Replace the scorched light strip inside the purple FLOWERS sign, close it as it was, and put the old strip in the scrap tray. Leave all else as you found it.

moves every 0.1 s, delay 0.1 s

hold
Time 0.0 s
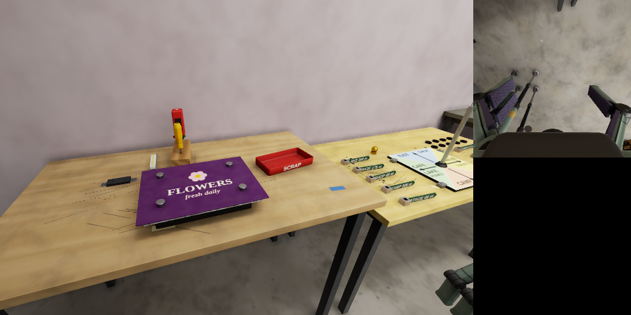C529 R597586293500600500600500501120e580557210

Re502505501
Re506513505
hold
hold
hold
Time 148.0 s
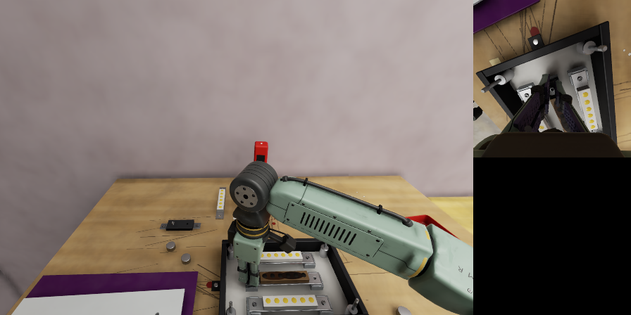C529 R509615327500600500533500594008e583568277

hold
hold
hold
R500491500
R500481500
R499471501e496480499
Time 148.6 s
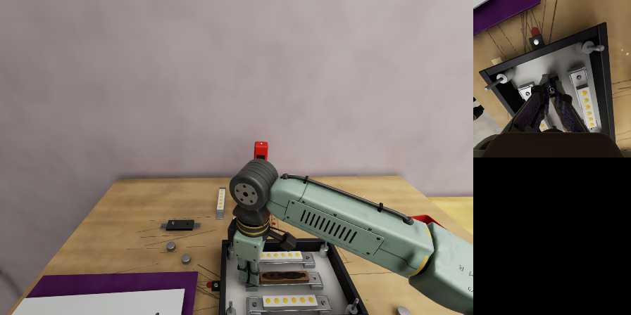C529 R509613327500600500533500594008e583567277

R496468504500499500500e492465497
R487475512500497500500e486468510
R477486522500494500500e482481526
R468495532500492500500
R462499537500491500500
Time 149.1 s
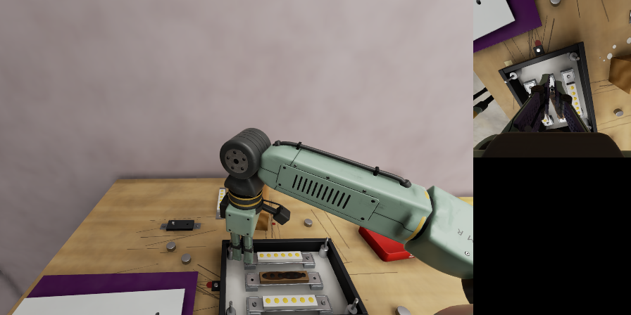C529 R504601332500600500529500596008e578554282

R459500539501491500500
R458500540501490500500e463497544
R458500541501490500500e460497541
R458501540501490500500e459501538
R459501540501490500500e457503535
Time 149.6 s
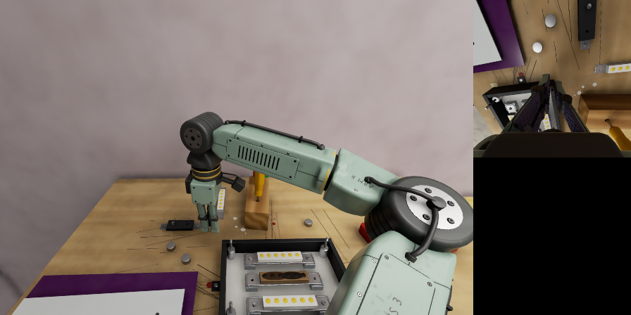C529 R483600352500600499512501599008e559552306

R460501539501491501500e457504531
R464504535501492501500e461506526
R472510528501493500500e468507520
R484522517501496500500e484511512
R493533508e498516506
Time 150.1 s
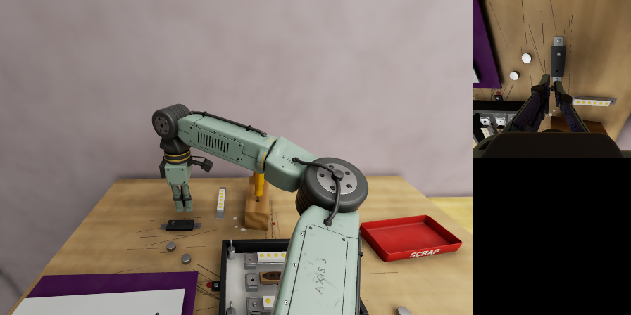C529 R464602371500600499496501600008e538555322

R499533502e504516503
R500524500e505512501
R501513500
hold
hold
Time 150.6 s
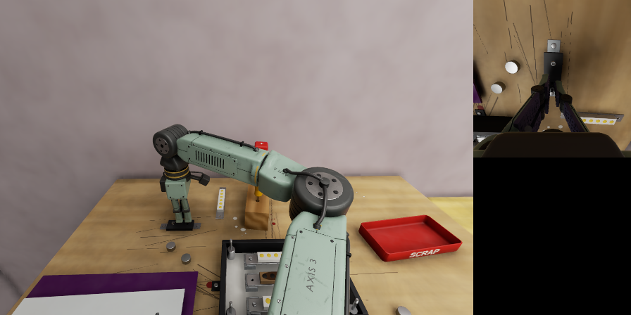C529 R462615373500600500495500600008e537561324

hold
R500502500
R500505500
R500506500
R500505500
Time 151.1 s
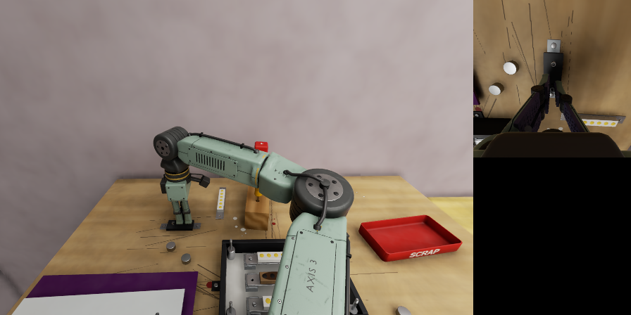C529 R462616373500600500495500600008e538562324

hold
hold
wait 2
R501501500
R501503500
R500505500
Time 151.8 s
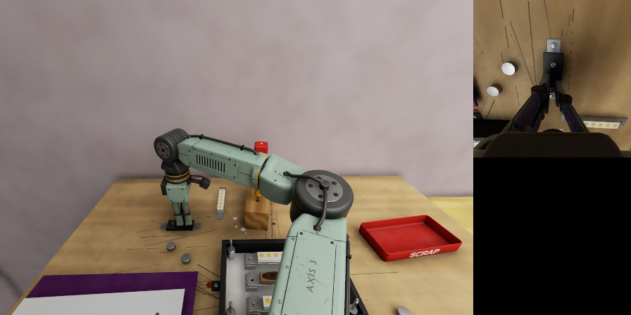C529 R462618373500600500495500600008e538562324

R500504500
hold
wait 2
R500501500
R500502500500499500504
R500502500
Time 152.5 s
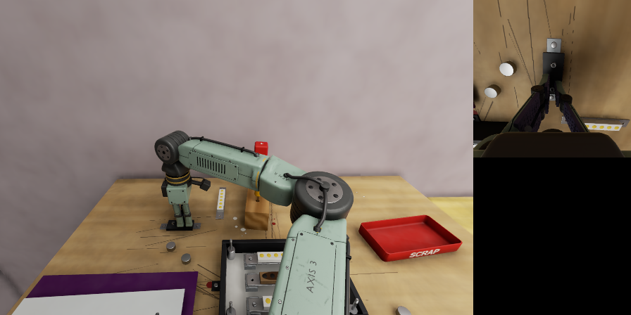C529 R462619373500600500495500600008e538563324

R500501500500500500500
hold
hold
hold
R500489500500500500506
R500476500e497487498
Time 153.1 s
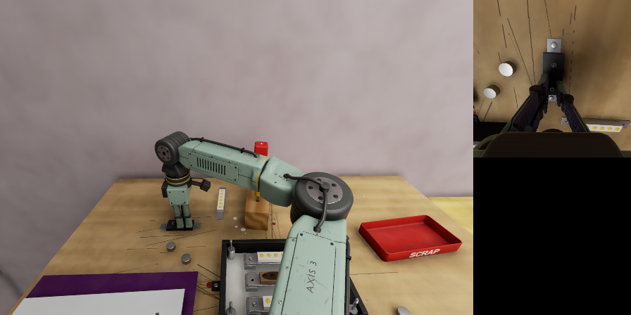C529 R462619373500600500495500600012e538564324

R500464499e496480496
R501459498e497479495
R508466494e504484493
R518478488500500500518e515489489
R531490480500501500500e531496482
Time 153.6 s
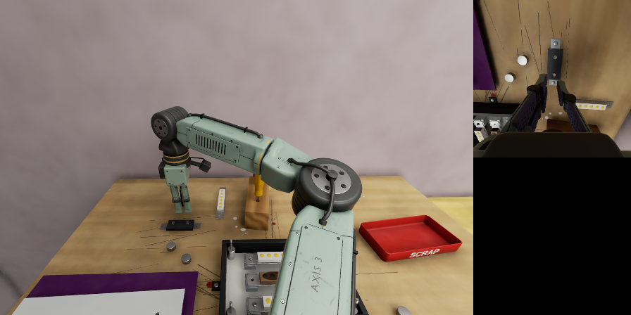C529 R464602371500600500495500600019e538555322

R539497473e540498475
R545500470e544500470
R546500469e543502467
R547500468499501500500e542504464
R545501468e538505463
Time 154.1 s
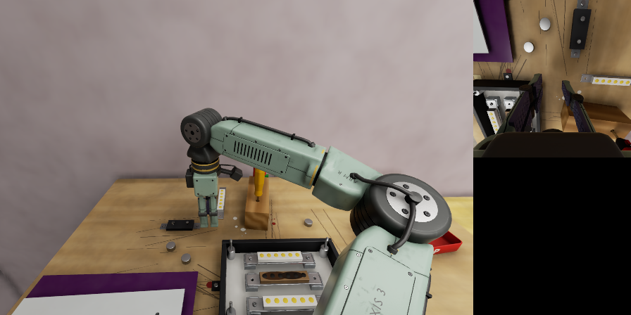C529 R486600356500600501496499600036e558554308

R546501469e536506460
R546501469499501500500e534509458
R546500468e531509455
R546500469e528506451
R545501469499501499500e523495445
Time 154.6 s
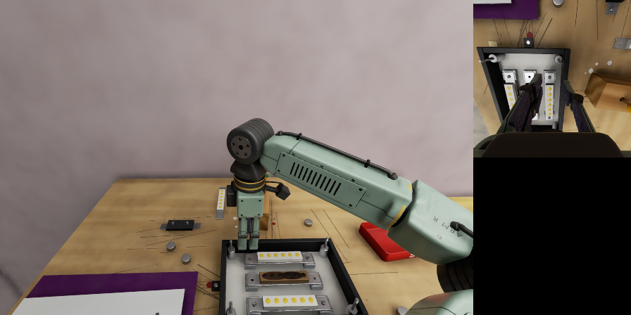C529 R510600339499600501497499600036e577558285

R544502470e519496445
R535506475e514503456
R526514483
R513525492
R505533497
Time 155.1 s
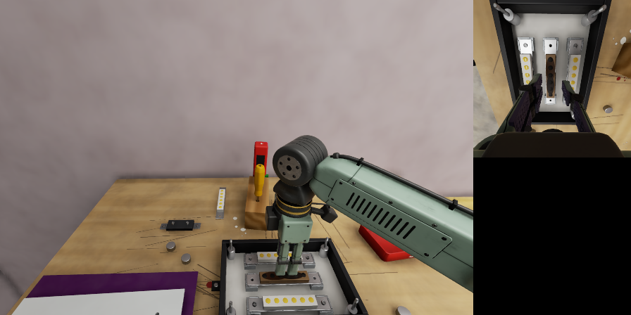C529 R528604327500600500498500600036e586560261

R501531499
R500522500e503509498
R500511500
hold
hold
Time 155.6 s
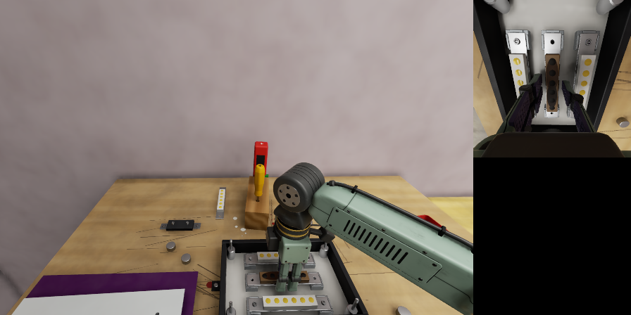C529 R529616326500600500498500600036e588566259

R500500500500500500481
hold
hold
hold
hold
hold
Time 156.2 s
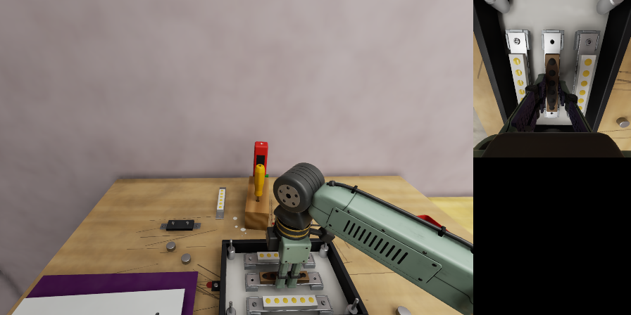C529 R529616326500600500498500600022e588566259

hold
R500500500500500500494
hold
hold
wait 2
R500490500
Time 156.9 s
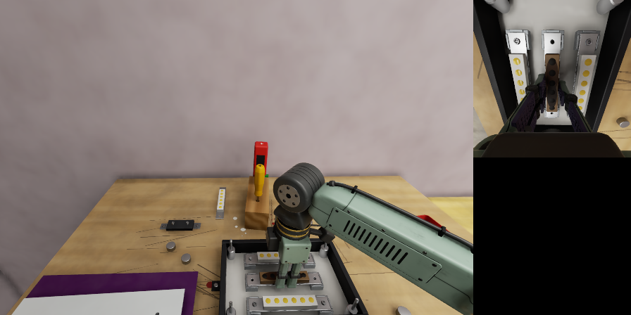C529 R529616326500600500498500600021e588566259

R500479500
R500469500e497484500
R502464501e496482500
R511469504e497482494
R522481507e496479487
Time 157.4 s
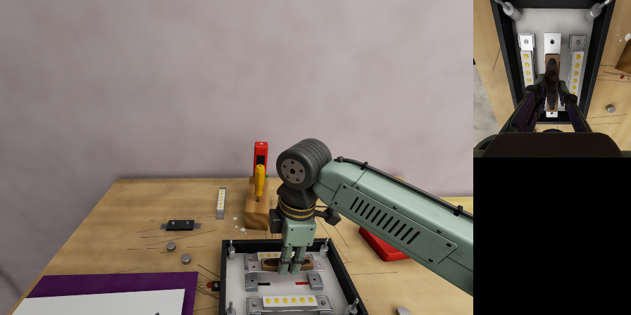C529 R529602327500600500498500600021e587561260

R535491512500499500500e500490484
R544498515500498500500e502501488
R550501517500498500500e504509492
R553501518500498500500e503507494
R551500517501498499500e498492494
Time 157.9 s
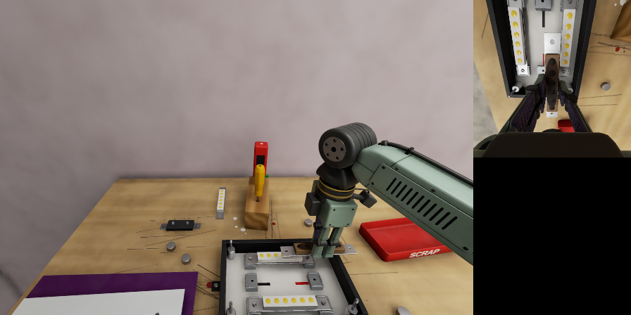C529 R551599334499600499496501600021e587558254

R551500517501498499500e497490497
R551499518501498499500e499498503
R552500518501497499500e501506508
R552500518e500505512
R551501518500498499500e499504515
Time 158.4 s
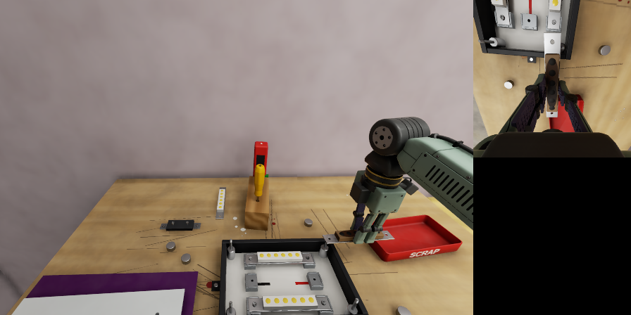C529 R578599343499600500491500600021e587557254

R551500518500498499500e498504518
R551501518500498499500e496501521
R551501518501498499500
R551500518501498499500
R549501518501498499500
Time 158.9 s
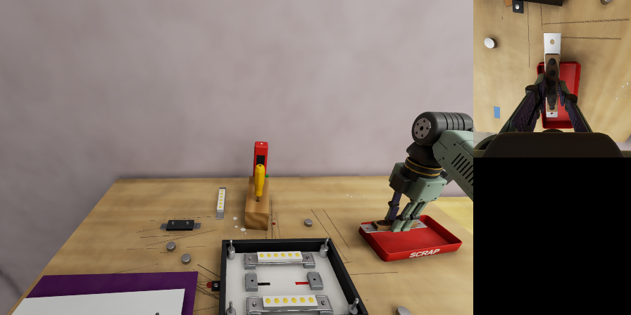C529 R606599352499600500488500599021e585559265

R542504516500498498500
R530512511500498498500
R517521507e498508511
R508524504e501509499
R503520502
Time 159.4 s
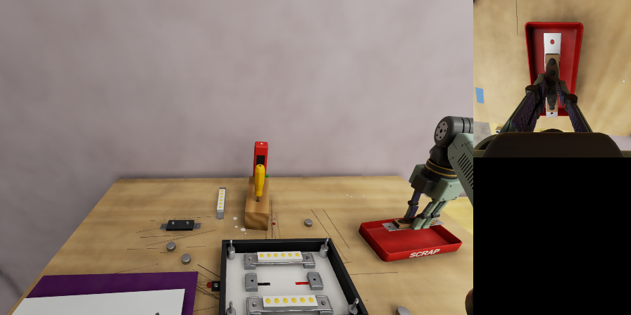C529 R622605357500600500485500599021e582563279

R500512500
hold
hold
hold
R500507498
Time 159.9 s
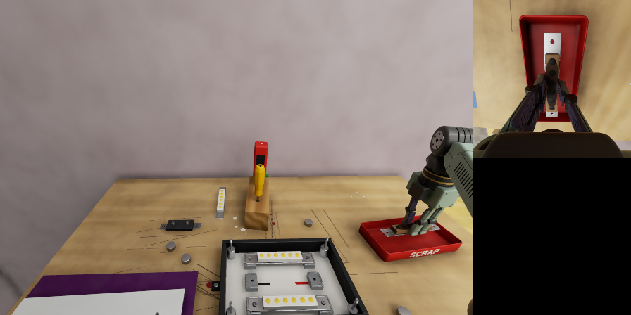C529 R622609357500600500485500599021e583565278

R500515496
R500521496
R500521498
R500517500
R500511500
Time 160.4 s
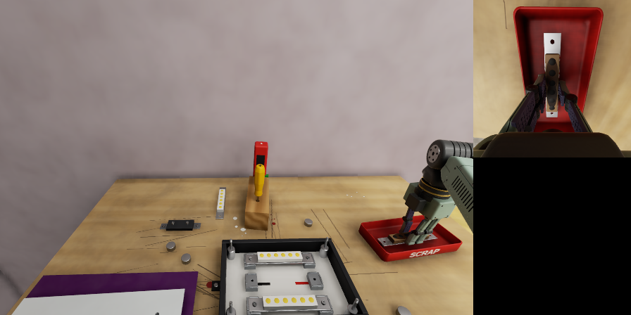C529 R622618356500600500485500599021e584569275

hold
R500501500
hold
hold
R500500500500500500512
hold
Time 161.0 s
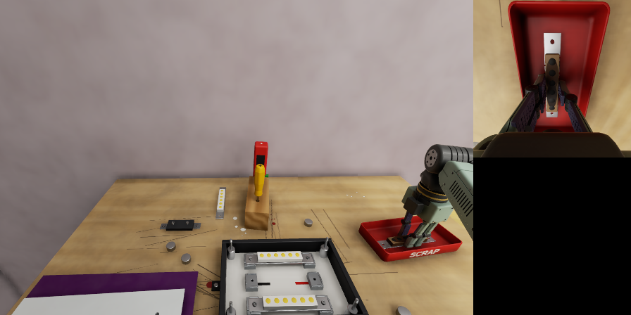C529 R622620356500600500485500599022e585571275

hold
hold
hold
hold
R500488500e498491501
R499475500e496483502
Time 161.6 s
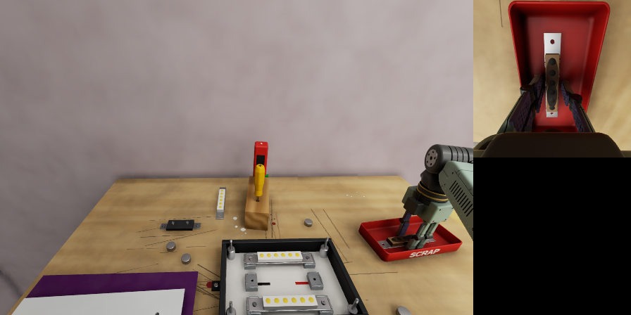C529 R622620356500600500485500599034e585571275

R499461500
R497458500500499500500
R489465499500497500500
R477479497500495500503
R462491495500492500500e506494479
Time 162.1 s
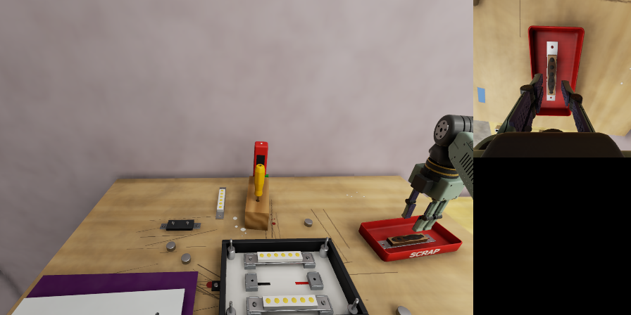C529 R619602356500600500482500598034e582562276

R450497493500489500500e508497475
R444500492500488501500e507499477
R443500492500488501500e505500483
R443501493499487501500e502499488
R443500493499487501500e501498493
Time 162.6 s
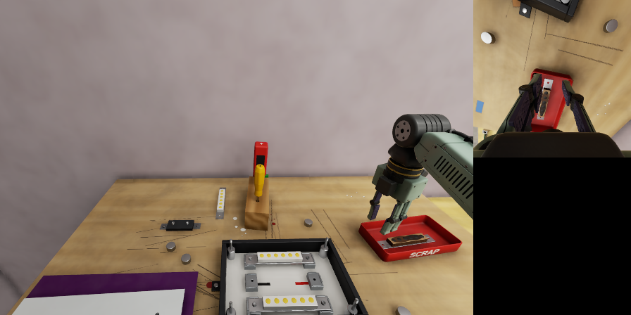C529 R592600352501600501463500593037e586560265

R442500493499487501500e500498498
R443500492500488501500e500499500
R443501492500488501500e499500503
R441500493500487501500e498499507
R441500493499487501500e497498511
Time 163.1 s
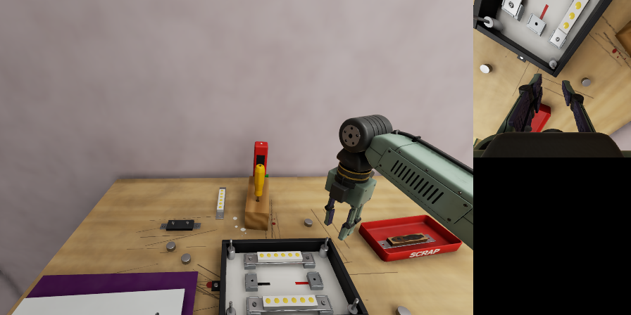C529 R562600348501600501443500582037e586559263

R443500493499488501500e495497516
R443501493500488501500e494497518
R443501494500487501500e492496521
R442500495500487501500e490496525
R443500497499488501500e487496530
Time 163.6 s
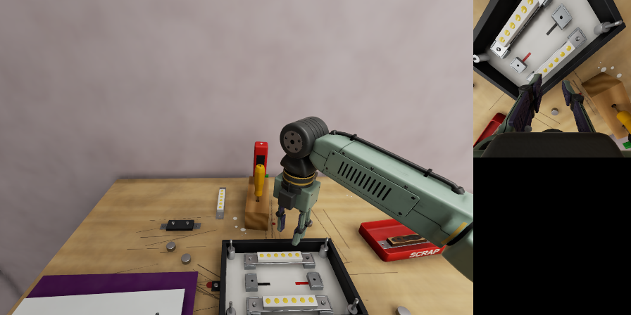C529 R531600345501600500425501566037e583557271

R443500501499488501500e483495535
R443500507500487501500e479495539
R445500515500487501500e473495543
R448500523500487501500e469498545
R453500532500487501500e465499544
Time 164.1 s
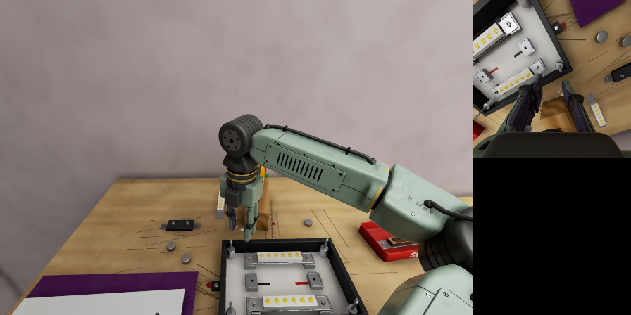C529 R502600349500600500412501548037e573554291

R458500538501488501500e462500542
R465500545501488500500e462502538
R471500550501487500500e461506536
R482501554501487501500e463508531
R491501556501488501500e465508526
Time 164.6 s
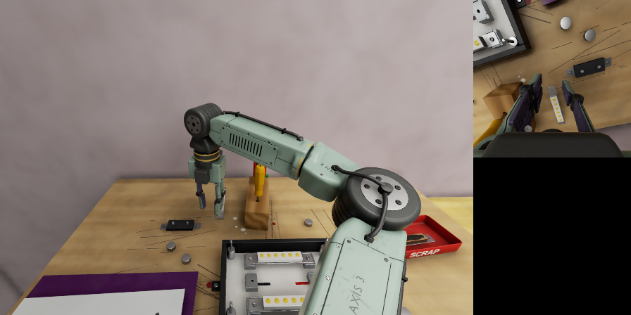C529 R482600371500600499403500526037e552554313

R501500558501488500500e466507522
R509501556501488500500e468506518
R516503547501489500500
R520509537501491500500
R516521523502494500500
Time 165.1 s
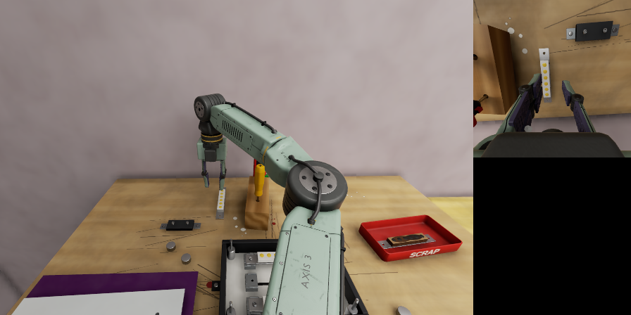C529 R485601398500600499400500505037e534558324

R509532510
R504532503e509514500
R503525501e506510501
R502513500e504504500
R501505500
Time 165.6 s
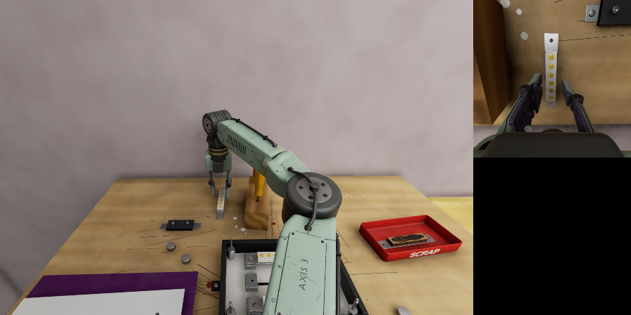C529 R488614402500600500400500501037e535565326

hold
hold
R501506498
R501513497
R501515498
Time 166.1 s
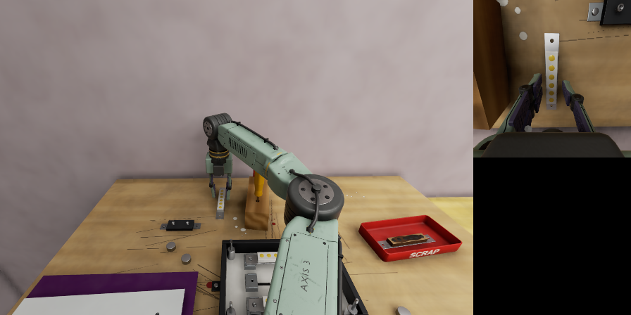C529 R488617402500600500400500501037e536566326

R501512500
R501507500
R500503500
hold
R500500500500501500481
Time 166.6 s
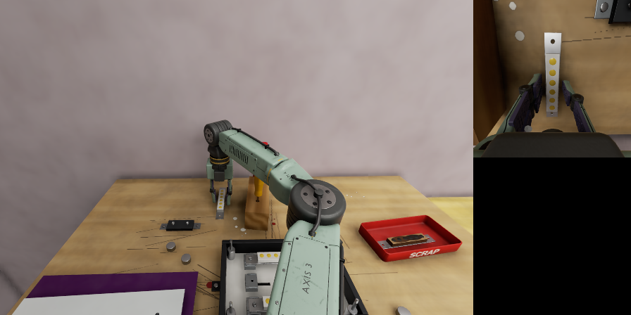C529 R488621402500600500400500501037e537569326

hold
hold
hold
hold
hold
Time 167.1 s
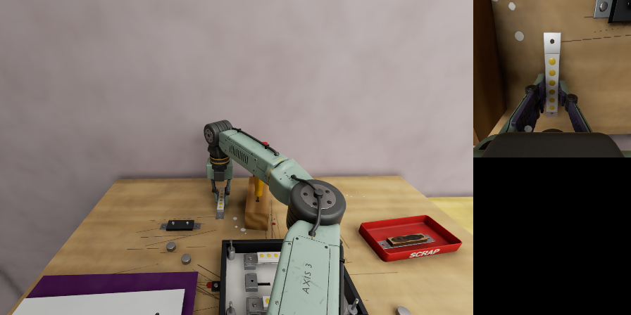C529 R488621402500600500400500502022e537569326

R500500500500500500494
hold
hold
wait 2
R500489500
R500477500
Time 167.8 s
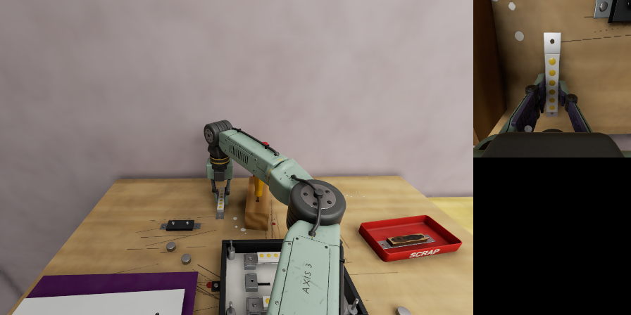C529 R488621402500600500400500502021e537569326

R499463500e493481499
R499457499e490476499
R497460496500502500500e492478498
R493470491500505500500
R486484479499511500500
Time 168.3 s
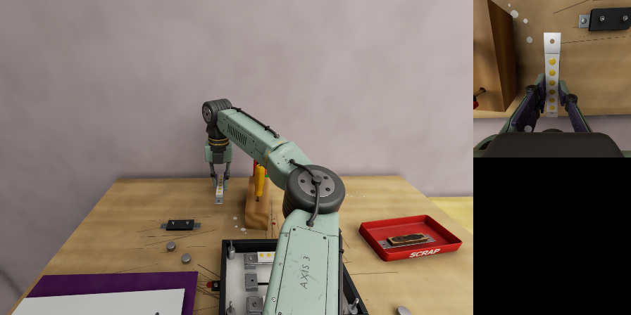C529 R488603401500600500400500503021e534559325

R482493467499517500500
R485498456500522500500e524492486
R493500450500524500500e530490481
R502500447499524500500e533490477
R509500447499524501500e535491474
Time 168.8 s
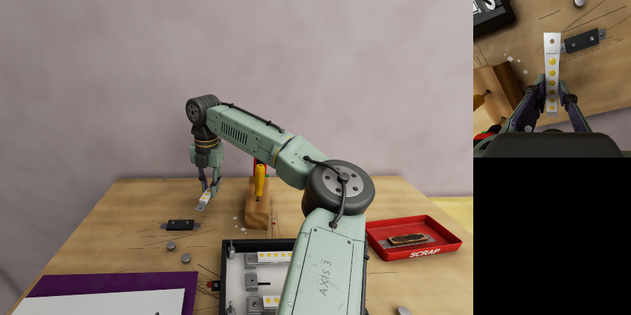C529 R481599383500600501406500534021e543554319

R518500448498525501500e536491470
R524500452498525501500e535491467
R531500456499525500500e535492463
R536500459499525500500e535494459
R540500463499525500500e533495456
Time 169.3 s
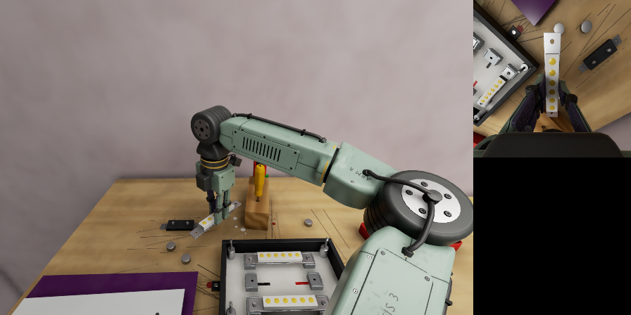C529 R491599357500600501430499571021e562550302

R542500466499524500500e530495453
R543500468499524500500e527496451
R544500468499524500500e525498448
R543500469499524500500e521499447
R541501470499523500500e517500448
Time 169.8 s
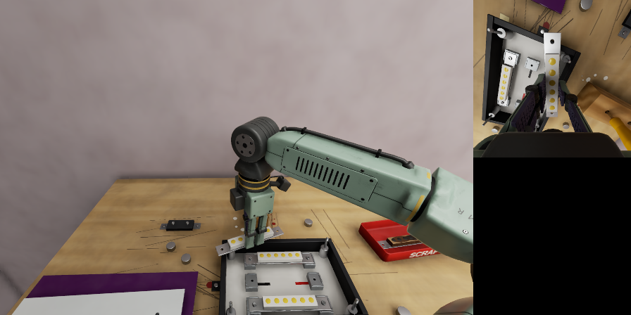C529 R512599338500600501468499595021e578548276

R535505475499519500500e512502456
R527510481499514500500
R516522489499509500500
R507531496e506512494
R501530499e504510500
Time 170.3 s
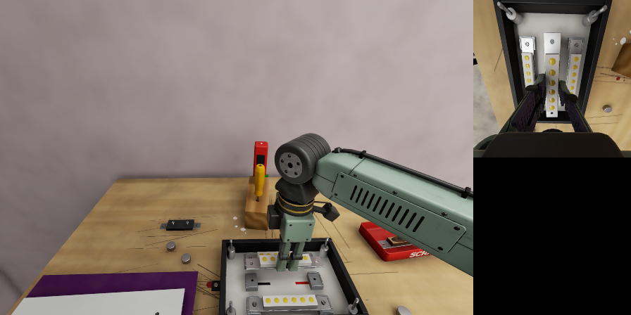C529 R528603327499600500498500600021e584550256

R500521500
R500511500
R500503500
hold
R500500500
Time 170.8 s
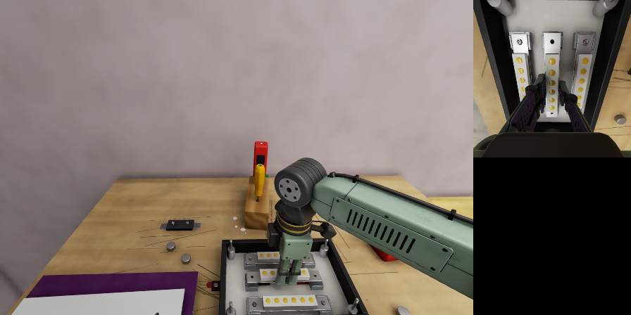C529 R529613326500600500498500600021e585554256

hold
R500502500
R500504500
R500504500
hold
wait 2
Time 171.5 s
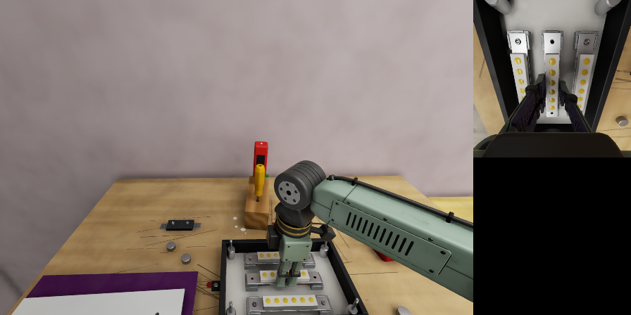C529 R529615326500600500498500600021e586555256

R500501500
R500502500
R500503500
R500503500
hold
hold
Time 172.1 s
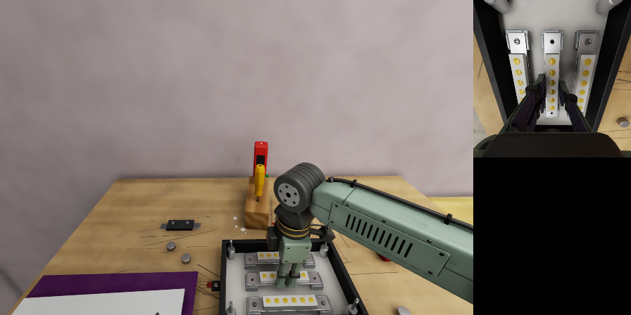C529 R529616326500600500498500600021e586555256

R501501500
hold
R500501500500500500515
R500501500
hold
hold
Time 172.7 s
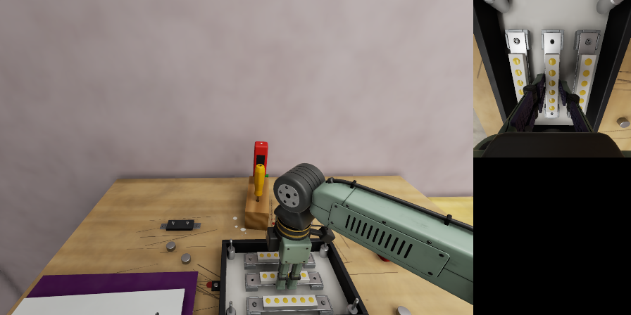C529 R529616326500600500498500600030e586555256

hold
hold
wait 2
R500489500
R500478500e497489497
R499467500e495484498
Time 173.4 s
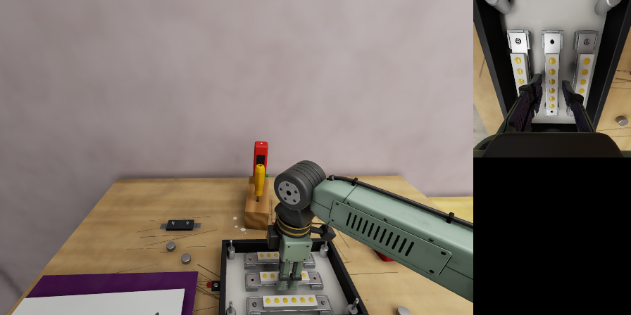C529 R529613326500600500498500600037e586555256

R496465502e494484502
R487473509e492485514
R477485516500500500482e492494529
R467495523e489499544
R460499528500499500500e486509556
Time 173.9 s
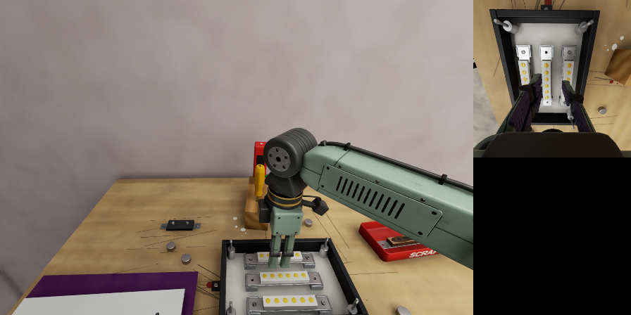C529 R522600331500600500498500600036e582548261

R456500531e481508558
R454501531e475500552
R456500530e471492545
R456500530501499500500e468493543
R456500531e467504545
